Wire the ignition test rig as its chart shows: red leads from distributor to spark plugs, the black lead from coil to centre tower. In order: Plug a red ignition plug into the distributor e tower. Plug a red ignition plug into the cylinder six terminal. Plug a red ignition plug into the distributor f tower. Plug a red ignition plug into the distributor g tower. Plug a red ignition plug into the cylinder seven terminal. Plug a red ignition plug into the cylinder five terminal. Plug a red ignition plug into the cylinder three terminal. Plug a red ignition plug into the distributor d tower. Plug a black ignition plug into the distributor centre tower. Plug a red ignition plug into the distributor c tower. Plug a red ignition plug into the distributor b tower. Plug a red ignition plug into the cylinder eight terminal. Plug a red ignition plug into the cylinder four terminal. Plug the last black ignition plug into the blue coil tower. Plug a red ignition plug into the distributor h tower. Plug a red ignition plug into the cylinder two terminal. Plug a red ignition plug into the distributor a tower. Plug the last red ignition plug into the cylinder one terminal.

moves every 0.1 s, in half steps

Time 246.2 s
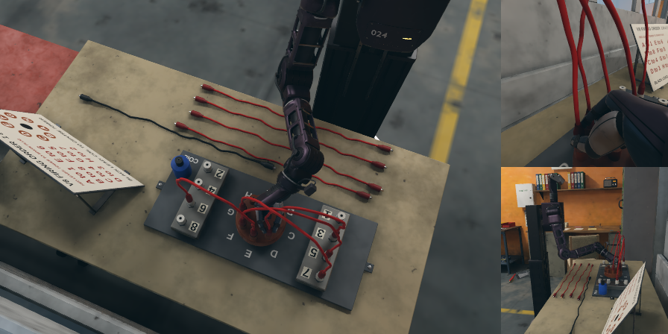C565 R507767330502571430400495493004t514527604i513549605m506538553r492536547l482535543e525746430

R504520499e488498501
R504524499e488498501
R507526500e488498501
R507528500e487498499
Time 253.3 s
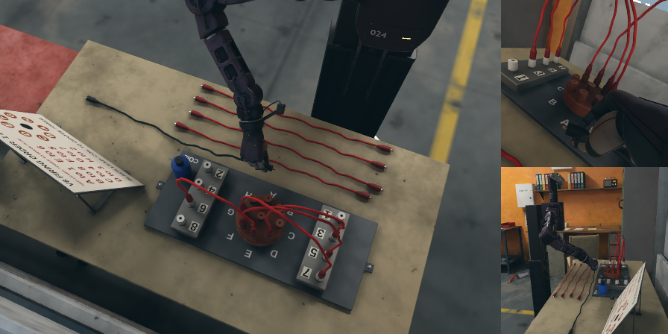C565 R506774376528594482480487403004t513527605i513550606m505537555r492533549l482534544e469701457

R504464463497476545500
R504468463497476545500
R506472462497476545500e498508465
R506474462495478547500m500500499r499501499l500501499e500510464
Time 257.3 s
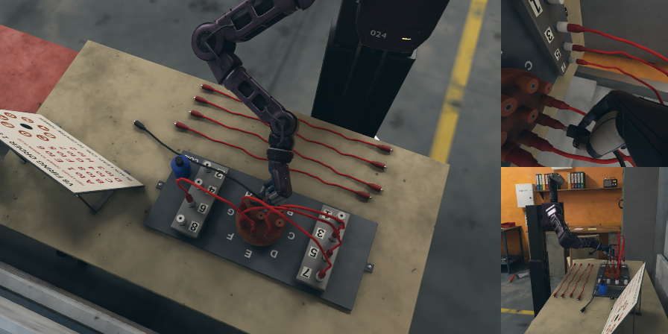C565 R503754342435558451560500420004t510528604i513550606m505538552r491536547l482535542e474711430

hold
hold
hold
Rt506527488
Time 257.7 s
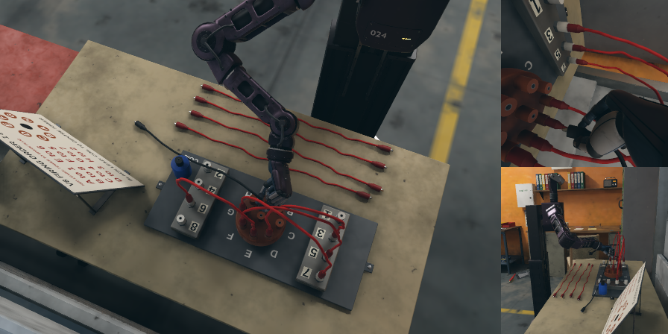C565 R503754342435558451560500420004t510528604i514550606m505538552r491536547l482535542e474711430

hold
hold
hold
hold
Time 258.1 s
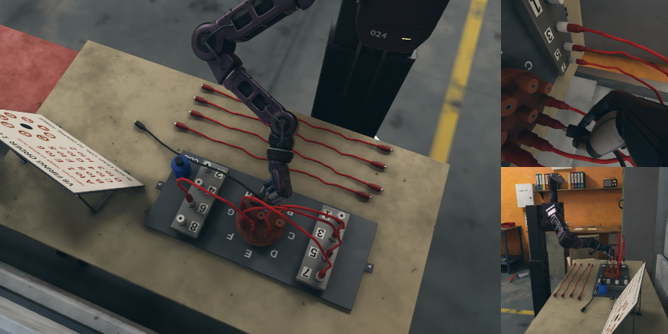C565 R503754342435558451560500420004t511528604i514550606m505538552r491536547l482535542e474711430

hold
Rt506527488
hold
hold
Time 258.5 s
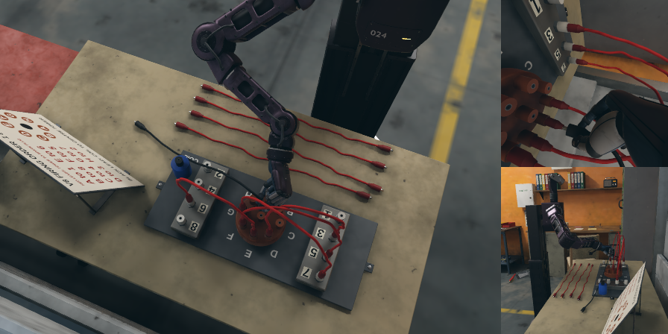C565 R503754342435558451560500420004t512527604i514550606m505538552r491536547l482535542e474711430

hold
hold
hold
hold
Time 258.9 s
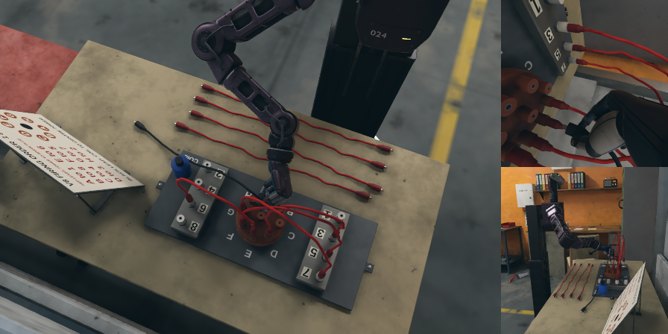C565 R503754342435558451560500420004t513527605i514550606m505538552r491536547l482535542e474711430

hold
hold
Ri505474487
hold
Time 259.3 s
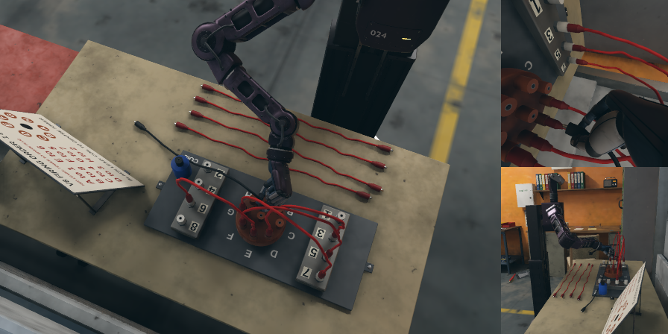C565 R503754342435558451560500420004t514527605i513550606m505538552r491536547l482535542e474711430

hold
hold
hold
hold
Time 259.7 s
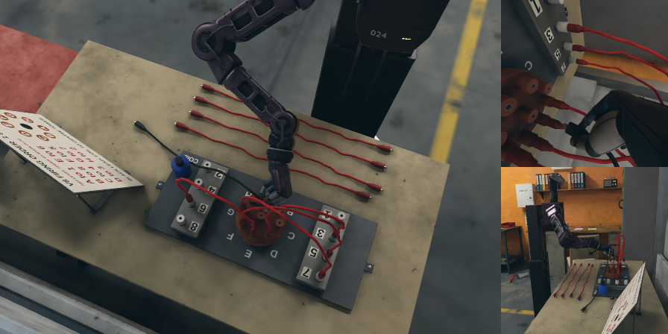C565 R503754342435558451560500420004t514527605i513550606m505538552r491536547l482535542e474711430

hold
hold
hold
hold
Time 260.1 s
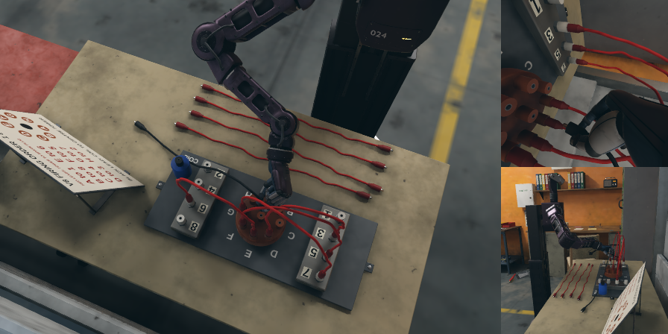C565 R503754342435558451560500420004t515527605i513550606m505538552r491536547l482535542e474711430

hold
hold
hold
hold
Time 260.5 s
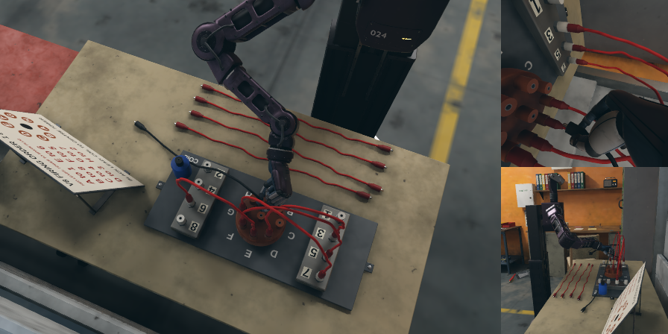C565 R503754342435558451560500420004t515527605i513550606m505538552r491536547l482535542e474711430

Rt500527488
hold
hold
hold
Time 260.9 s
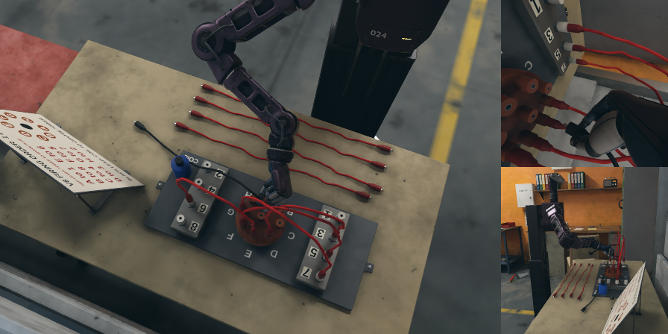C565 R503754342435558451560500420004t514527605i513550606m505538552r491536547l482535542e474711430

hold
hold
hold
hold
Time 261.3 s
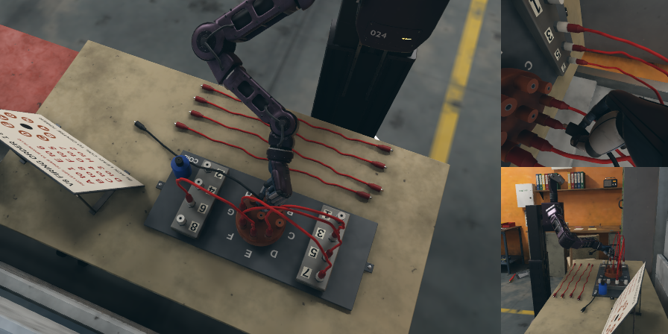C565 R503754342435558451560500420004t514527605i513550606m505538552r491536547l482535542e474711430

hold
hold
hold
hold
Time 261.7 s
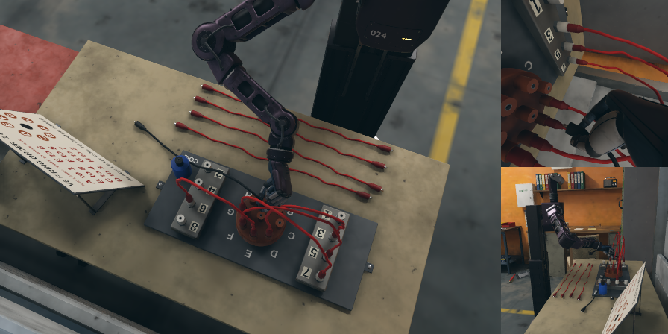C565 R503754342435558451560500420004t514527605i513550606m505538552r491536547l482535542e474711430

hold
hold
hold
hold
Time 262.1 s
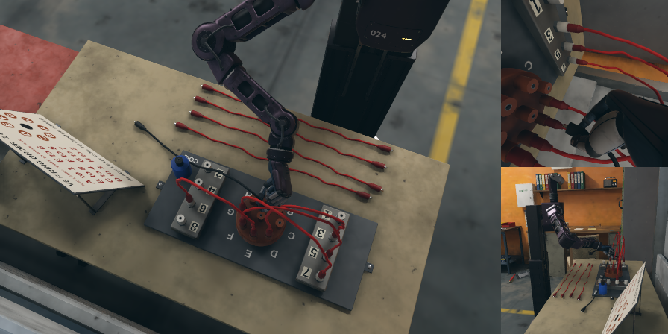C565 R503754342435558451560500420004t514527605i513550606m505538552r491536547l482535542e474711430

hold
hold
hold
hold
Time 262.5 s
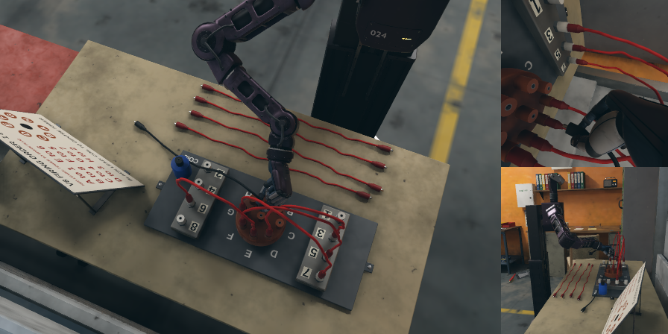C565 R503754342435558451560500420004t513527605i513550606m505538552r491536547l482535542e474711430

hold
hold
hold
hold
hold
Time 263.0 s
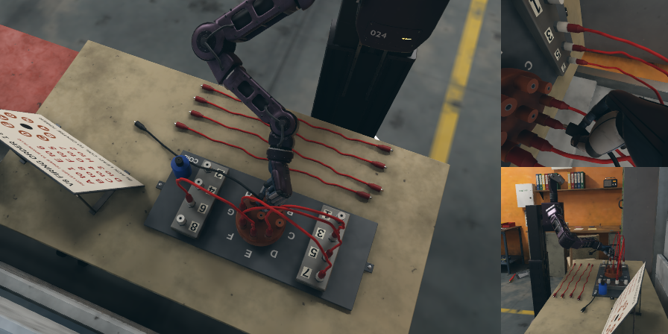C565 R503754342435558451560500420004t513527605i513550606m505538552r491536547l482535542e474711430

hold
hold
hold
hold
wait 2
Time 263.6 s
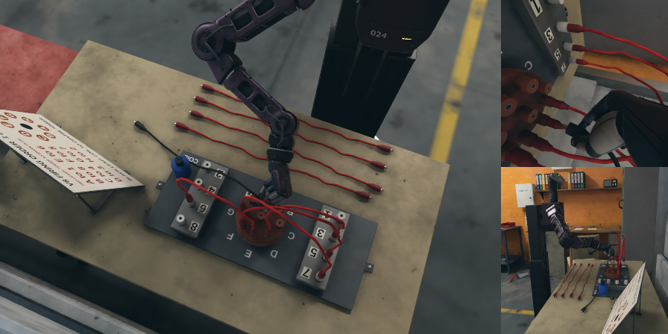C565 R503754342435558451560500420004t513527605i513550606m505538552r491536547l482535542e474711430

hold
hold
hold
hold
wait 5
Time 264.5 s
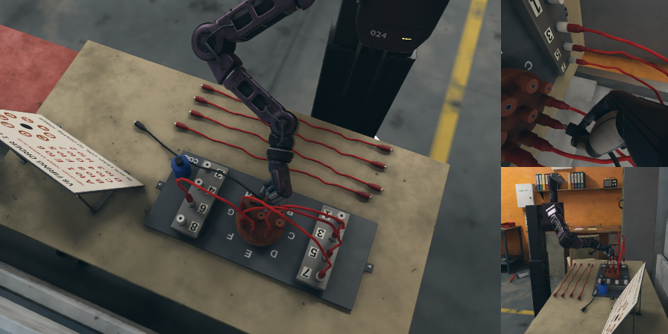C565 R503754342435558451560500420004t513527605i513550606m505538552r491536547l482535542e474711430

hold
hold
hold
hold
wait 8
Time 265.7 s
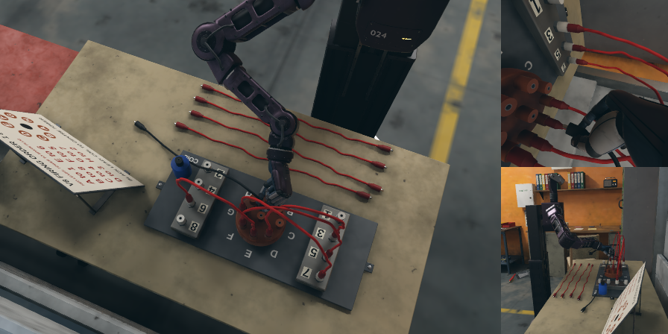C565 R503754342435558451560500420004t513527605i513550606m505538552r491536547l482535542e474711430

hold
hold
hold
hold
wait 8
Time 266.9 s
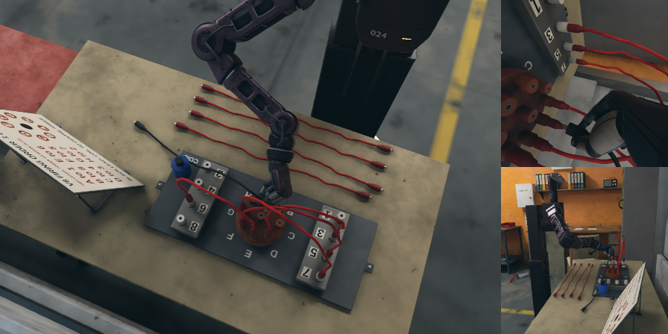C565 R503754342435558451560500420004t513527605i513550606m505538552r491536547l482535542e474711430

R503506501501500502500
R503516501502500503500
R501526502503500505500
R501534502
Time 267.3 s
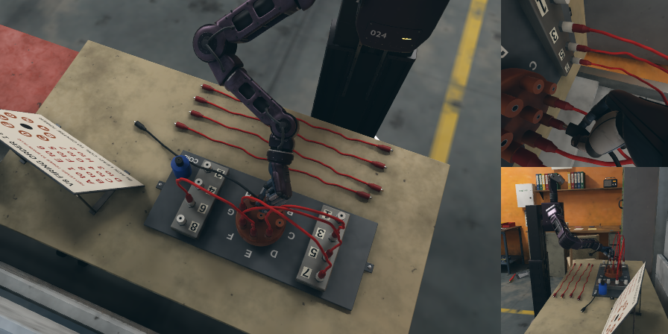C565 R503757342434557452560502420004t513527605i513550606m505538552r491536547l482535542e475712429

R502538503502500503500
R504536502501500504500e509512496
R503532501
R503526501
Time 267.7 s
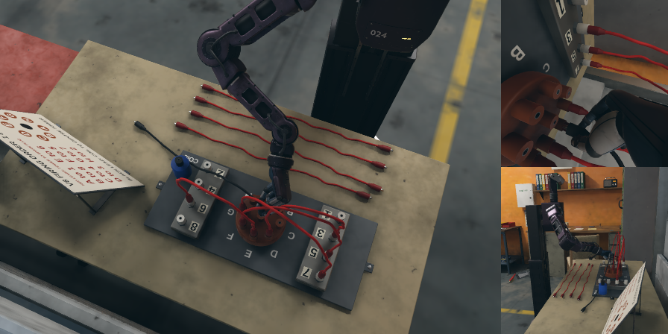C565 R503764342432556452560504420004t513527605i513550606m505538552r491536547l482535542e477715429

R503520501
R503514501
hold
hold
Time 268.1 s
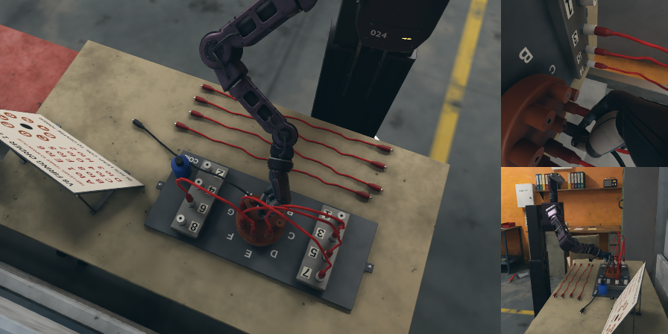C565 R503767342432556452560504420004t512527604i513550606m505538552r491536547l482535542e478716429

hold
R500500500
hold
R500502500t503533483i507467481
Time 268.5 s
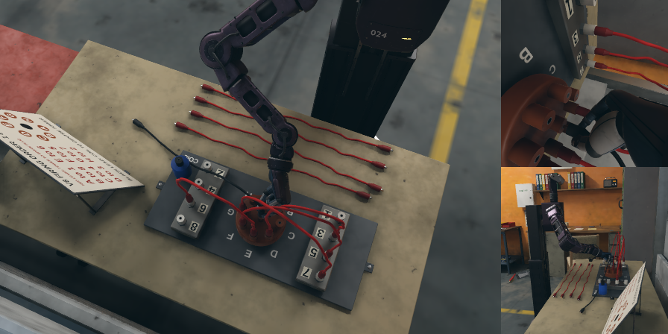C565 R503767342432556452560504420004t512527604i513550606m505538552r491536547l482535542e478716429

R499506503499500498500t503535481i507466479
R498512504t504535481
R496516505
R494522506
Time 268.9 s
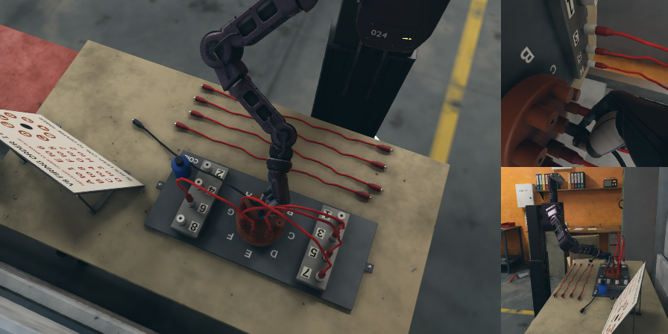C565 R503768342433556451560502420003t511529604i513551606m505538552r491536547l482535542e479717430

R493528507502500499500
R491530508t507532482i508464478
R491524508
R492520506t510530485
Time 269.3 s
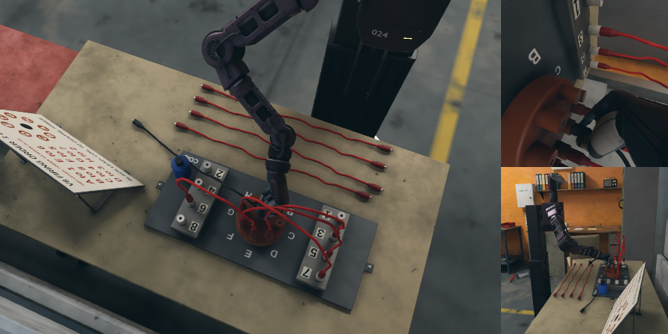C565 R502771343434556450560501420002t508532603i512554606m505538552r491536547l482535542e479718431

hold
Rt509530484
hold
hold
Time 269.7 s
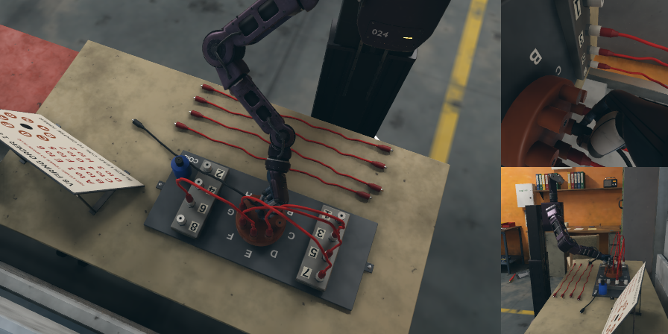C565 R502771343434556450560501420001t507532602i512554606m505538552r491536547l482535542e479718431

R497506499t505516494i504478492
R503496498t501500500i500499500
R503496498t500498500i499502500
R502496499t500497500i499504500
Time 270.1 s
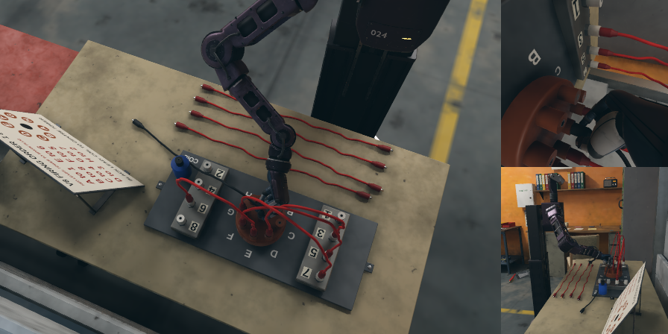C565 R502771343433556451560502420005t507530603i512556606m505538552r491536547l482535542e479718430

R507494503t501493500i500505499m500500502r500500501l500500501
R514490507t503492501i500503499m500497504r500498505l500498504
R523486513t504494501i500500499m500500506r500499504l500499503
R529482519i500498500m500500505r500498504l501498504
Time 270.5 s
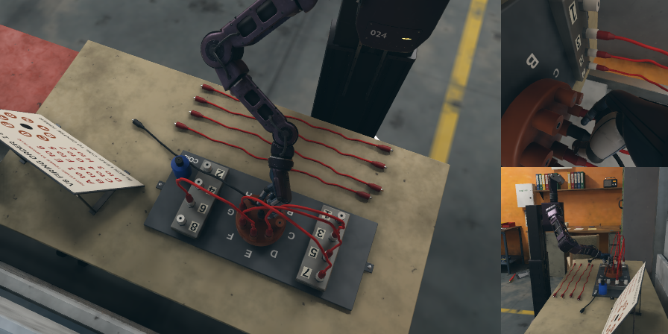C565 R504769344433556451560502420012t509523604i512560606m505536555r492534550l481534545e479718431

R538476525502504492500t502499501m500500505r500500504l500500503
R549474530501508480500m500500504
R563476533502516463500t501500500m500500502r500500503l500500501
R573480533503522450500i500499500m500501501l501500501
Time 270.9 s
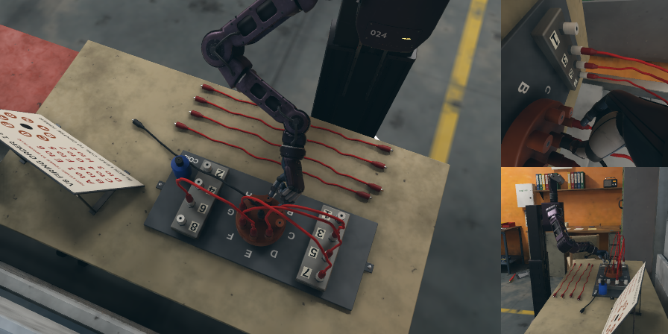C565 R514764350439566456555495417013t512521605i512558606m505536561r492534554l481534548e480719432

R570490530504524442500m500500501e514518507
R560500522504526442500l500500501e513518508
R550508517504526442500e515518512
R546510515505526443500e516520516
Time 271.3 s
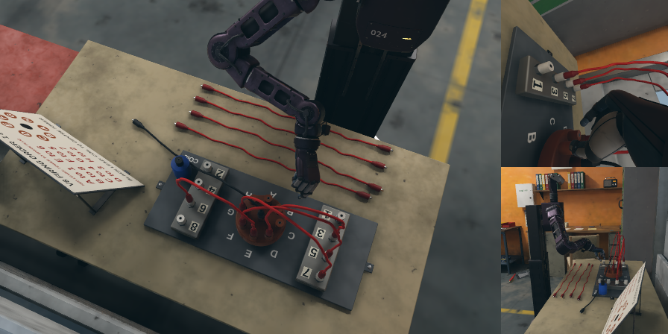C565 R527765356464587467534480408013t512521604i512558606m505536562r492533555l482533549e483723434

R543512514505524446500e515520519
R543514514505524446500e516520521
R542518513505526446500e518520524
R542520513505526446500
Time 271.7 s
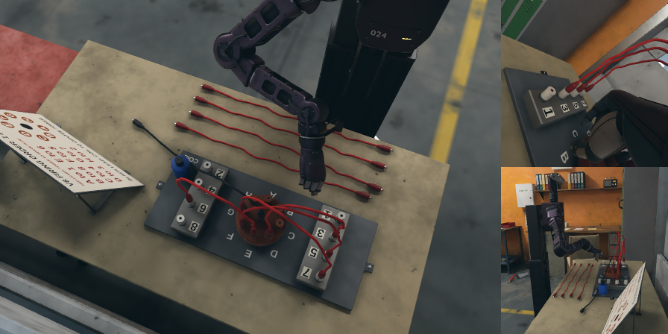C565 R537768359495597475508476403013t512521604i512558606m505536562r492533555l482533549e486727438

R542520513505526446500
R543522514507526445500
R550528517507528442500
R557532520507528442500
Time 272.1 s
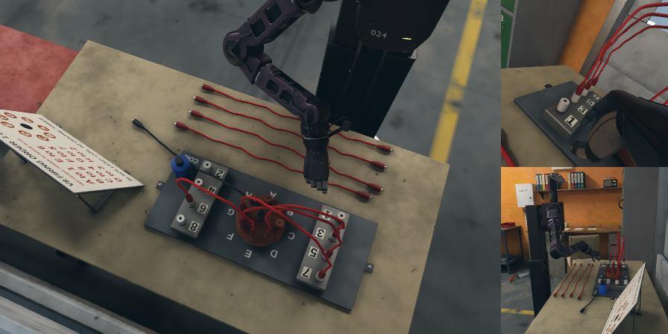C565 R546772362528593478482483403013t512521604i512558606m505536562r492533555l482533549e492732445

R567538520508526447500
R573542523507524452500
R567538520506518465500e559530530
R550530514503512479500
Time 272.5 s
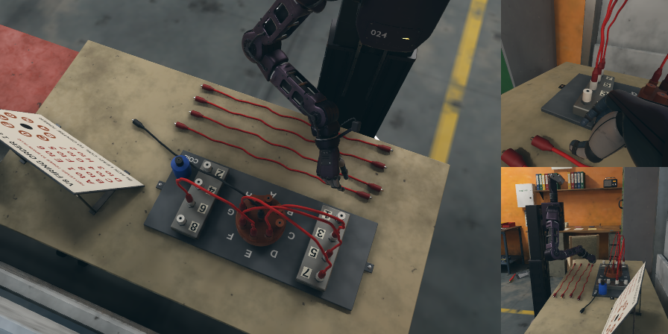C565 R560780367553581476462497407013t512521604i512558606m505536562r492533555l482533549e505739453

R529518507
R511506502501502497500
hold
hold
